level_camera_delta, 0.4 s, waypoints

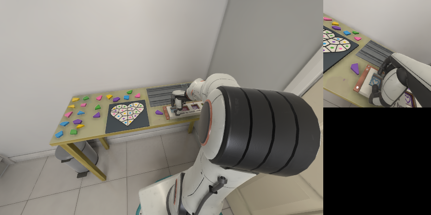R 82 573 571, -17 99 -3, -20 0 98, 24, tips 24 35 155, 23 99 157, 9 62 97, -14 58 86, -30 57 78. Base. Camera 603, 0 69 72, 100 0 0

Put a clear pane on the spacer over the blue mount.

R501501500500500500485t500503499i500497499m500500500r500500500l500500500
